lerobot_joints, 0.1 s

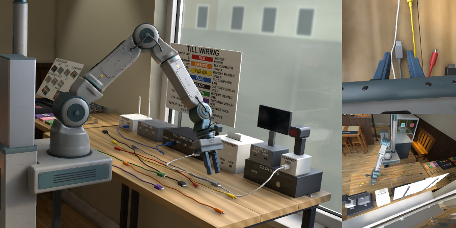R joints 8 40 -23 110 -25 22 87, 491 -318 875, 0 -45 -89, -100 0 0, 29. Torso joints 520. Base. Camera -694 -1531 1410, 61 77 -19, 79 -61 7
{"j1.pos": 8.4, "j2.pos": 40.0, "j3.pos": -23.4, "j4.pos": 109.8, "j5.pos": -25.1, "j6.pos": 22.4, "j7.pos": 87.0, "grip.pos": 26, "t1.pos": 520.5, "forward.pos": 0.0, "left.pos": 0.0, "turn_left.pos": 0.0}

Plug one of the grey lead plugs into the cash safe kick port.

{"j1.pos": 8.7, "j2.pos": 41.4, "j3.pos": -23.5, "j4.pos": 109.2, "j5.pos": -24.7, "j6.pos": 22.0, "j7.pos": 87.5, "grip.pos": 23, "t1.pos": 520.4, "forward.pos": 0.0, "left.pos": 0.0, "turn_left.pos": 0.0}
